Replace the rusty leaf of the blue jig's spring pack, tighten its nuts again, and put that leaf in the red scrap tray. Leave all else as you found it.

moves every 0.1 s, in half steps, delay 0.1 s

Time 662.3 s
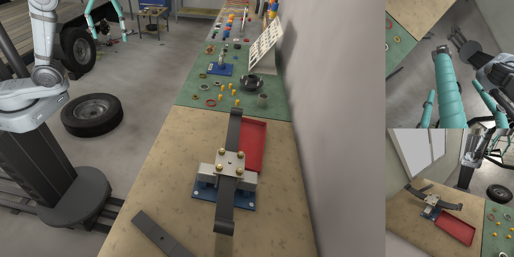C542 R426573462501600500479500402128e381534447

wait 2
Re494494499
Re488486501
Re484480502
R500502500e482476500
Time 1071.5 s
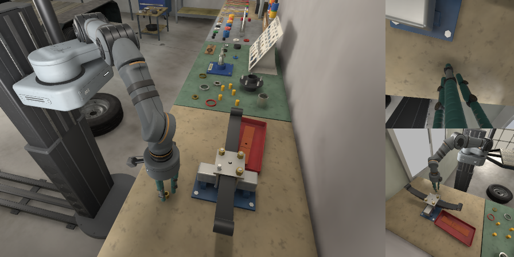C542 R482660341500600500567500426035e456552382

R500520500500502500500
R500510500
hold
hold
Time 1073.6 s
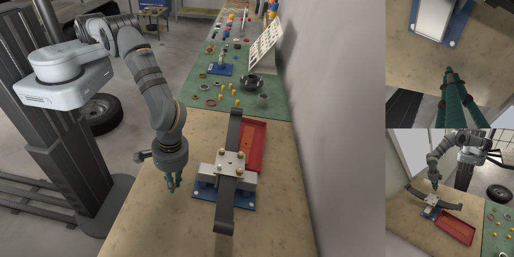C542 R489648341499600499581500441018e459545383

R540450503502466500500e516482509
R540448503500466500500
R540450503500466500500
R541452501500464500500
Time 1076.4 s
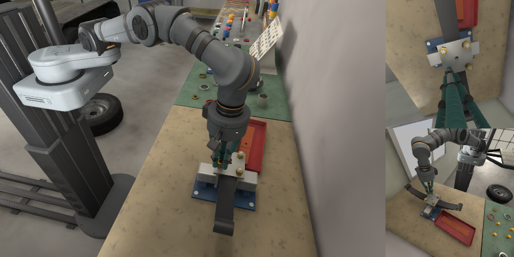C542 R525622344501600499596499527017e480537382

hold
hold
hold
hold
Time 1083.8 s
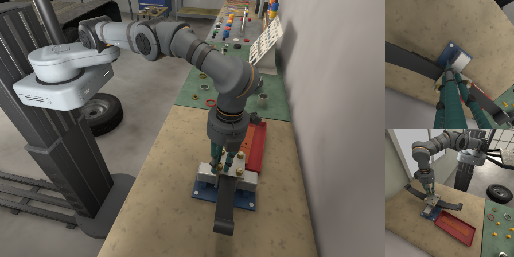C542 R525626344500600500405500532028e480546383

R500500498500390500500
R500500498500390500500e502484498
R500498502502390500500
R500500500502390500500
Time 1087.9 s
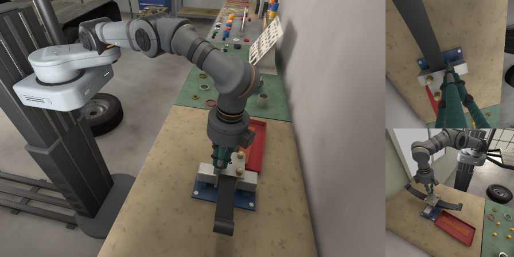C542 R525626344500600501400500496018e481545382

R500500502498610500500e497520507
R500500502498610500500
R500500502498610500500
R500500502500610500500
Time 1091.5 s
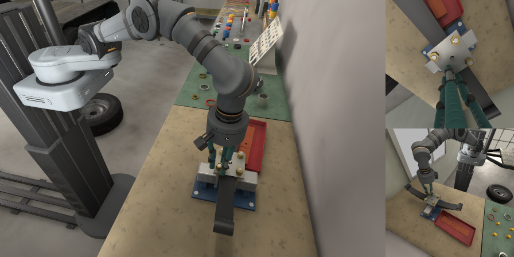C542 R525626344500600500600500497028e481532379

R500500502500452500500
R500500498500478500500
hold
hold
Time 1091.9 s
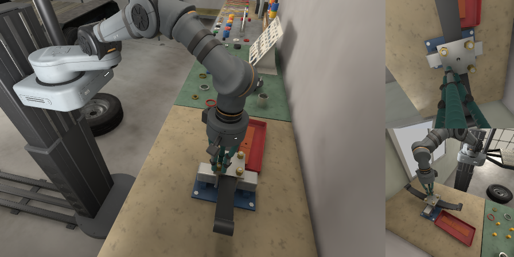C542 R525626344500600500596500528019e482531379

hold
hold
hold
R500500502500536500500
R500500502500572500500
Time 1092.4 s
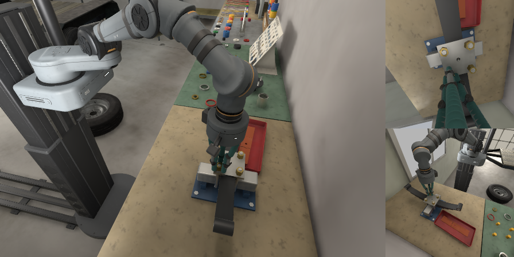C542 R525626344500600500597500524018e481531379

R500500502500594500500
R500500500500604500500e499520506
R500500500498608500500
R500500500498610500500
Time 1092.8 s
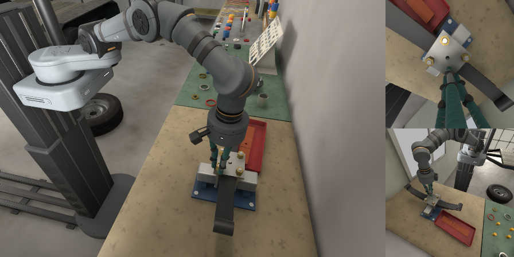C542 R525626344500600499583500444018e481535380

R500500500500610500500
R500500500500610500500
R500500500500610500500
R500500502500610500500e499522504
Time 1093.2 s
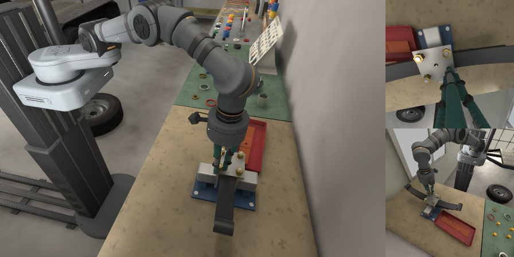C542 R525627344500600500514500401018e481537381

R500500502498610500500
R500500502498610500500
R500500500500610500500
R500500500500610500500
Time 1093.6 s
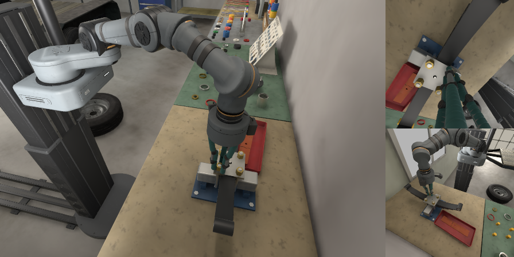C542 R525627344500600500444500417018e481540382

R500500502500610500500e497524505
R500500502498610500500
R500500502498610500500
R500500502500610500500
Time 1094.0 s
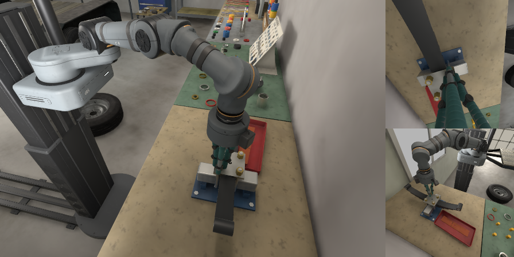C542 R525627344500600500401500486018e481545382

R500500502500610500500
R500500502498608500500
R500500502498610500500e497524507
R500500502500610500500
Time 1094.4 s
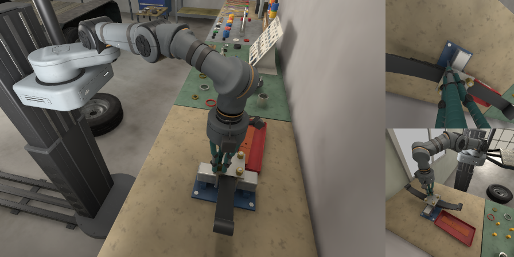C542 R525627344500600500423500564018e480548383

R500500502500610500500
R500500502500608500500
R500500502498598500500
R500500502498582500510
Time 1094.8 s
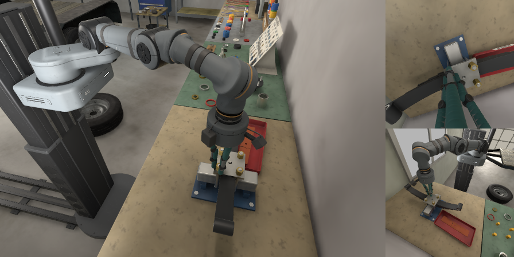C542 R525627344501600500494500600018e480552383

R500500502500546500500
R500500502500506500500
R500500498500466500500e502502498
R500500498500434500500
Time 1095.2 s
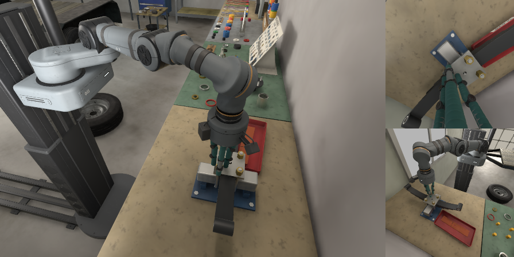C542 R525627344501600500517500599028e480554384

R500500498500412500500
R500500500502398500500
R500500498502392500500
R500500498500390500500
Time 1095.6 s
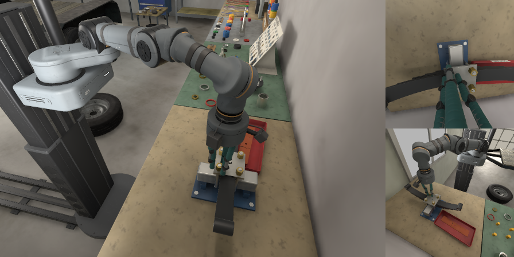C542 R525627344500600501451500587028e480551383

R500500500500390500500e502486500
R500498502500390500500
R498500500502390500500
R500500500502390500500
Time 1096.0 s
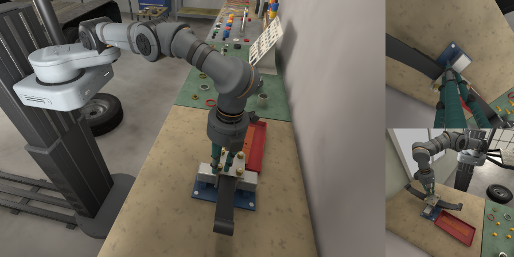C542 R525627344500600500401500511028e481546383

R500500498502390500500
R500500500500390500500e502486500
R500500500500390500500
R500500500502392500500
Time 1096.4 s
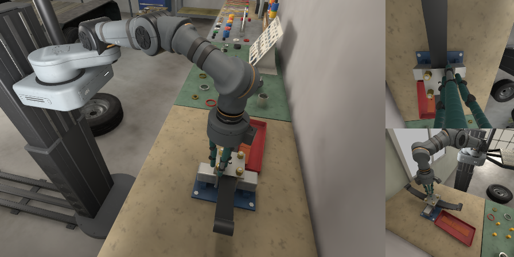C542 R525627344499600500419499442028e481543382

R500500498502392500500e499488496
R500500500502390500500
R500498502500390500500
R500498500500390500500
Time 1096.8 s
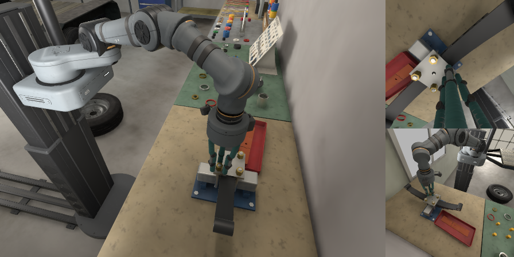C542 R525627344500600500489500401028e481539381

R500500500502390500500
R500500498502390500500e501490494
R500500500500390500500
R500500502500392500500
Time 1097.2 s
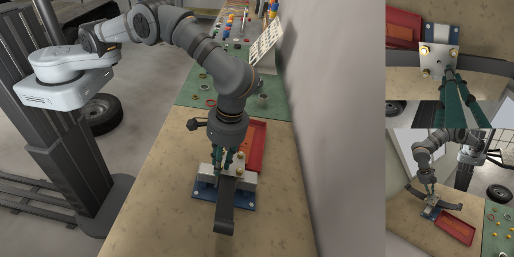C542 R525627344500600500566500425028e481536380

R500500502500390500500
R500500498502392500500
R500500498502406500500e499494494
R500500500500424500486
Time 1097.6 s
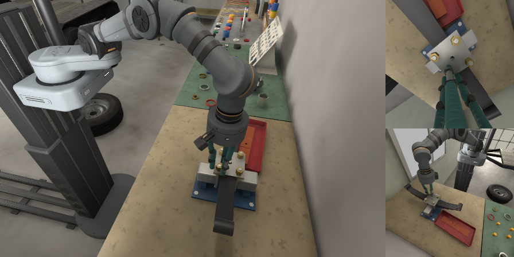C542 R525627344500600500600500497028e482532379

R500500502500452500500
R500500500500478500500
hold
R500500500500498500500
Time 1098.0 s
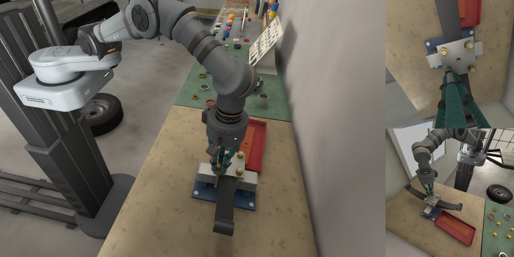C542 R525627344500600500596500527019e482531379

hold
hold
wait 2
R500500502500536500500
R500500502500574500500
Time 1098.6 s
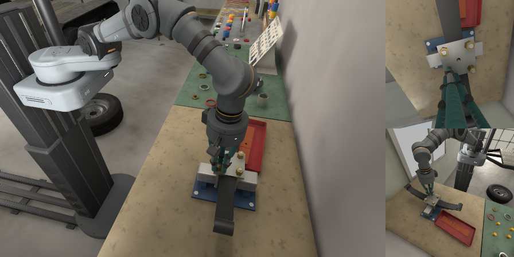C542 R525627344500600500597500524018e481532379

R500500500500594500500
R500500500498604500500
R500500500498610500500e502520508
R500500500500610500500
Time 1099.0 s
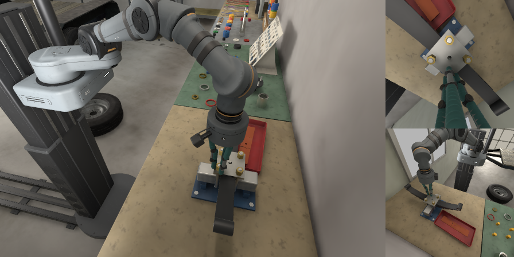C542 R525627344500600499588500453018e481534380

R500500500500610500500
R500500500500610500500
R500500500498610500500e498518509
R500500502498610500500
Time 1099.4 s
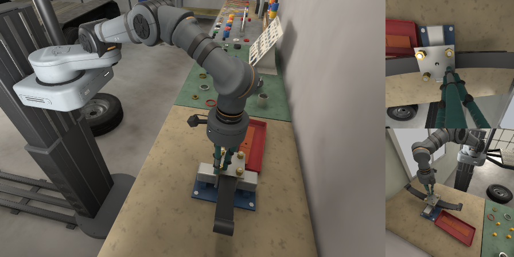C542 R525627344500600500534500406018e481536381

R500500502500610500500
R500500500500610500500
R500500500500610500500e498520502
R500500502500610500500
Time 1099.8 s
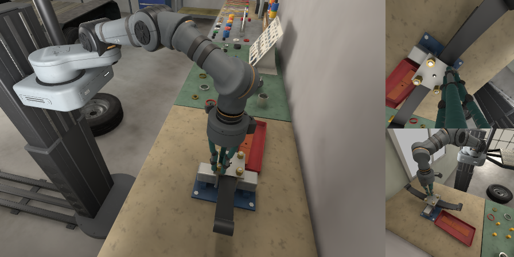C542 R525627344500600500453500412018e481540381

R500500502498610500500
R500500502498610500500
R500500502500610500500e498520502
R500500502500608500500
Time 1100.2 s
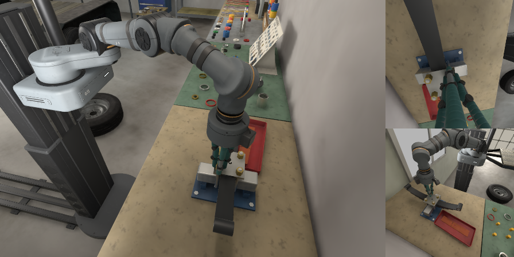C542 R525627344500600500401500486018e481545382

R500500502498610500500
R500500502498610500500
R500500502500610500500e498526502
R500500502500610500500
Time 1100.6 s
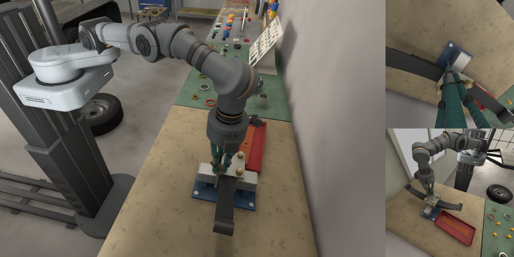C542 R525627344500600500417500555018e480548383

R500500502498610500500
R500500502498608500500
R500500502500598500500
R500500502500582500510
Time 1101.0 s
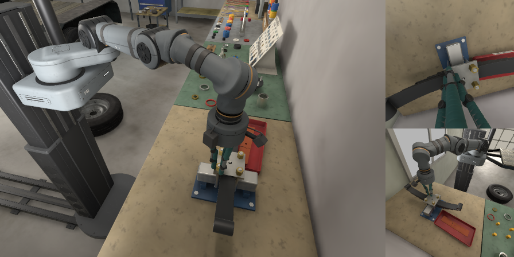C542 R525627344500600500485500599018e480553383

R500500502500544500500
R500500502500504500500
R500500498500466500500
R500500498500436500500e502496498
